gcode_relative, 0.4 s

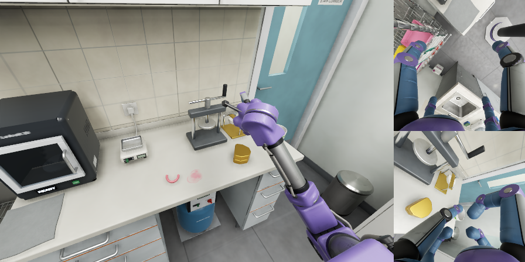R 614 -453 291, 76 -46 -46, -32 -88 35, 15, tips 0 0 179, 34 0 132, 0 34 132, -34 0 132. L 432 662 483, 0 0 -100, 0 -100 0, 195, tips 0 110 179, 110 0 179, 0 -110 179, -110 0 179. Camera 102 -30 665, 76 -28 -59, -34 -94 0

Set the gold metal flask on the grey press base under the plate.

T1 G91 G1 X-24.4 Y7.5 Z-69.2 A-15.1 B-3.0 C1.9 S15.3
T2 G91 G1 X0.1 Y0.0 Z0.0
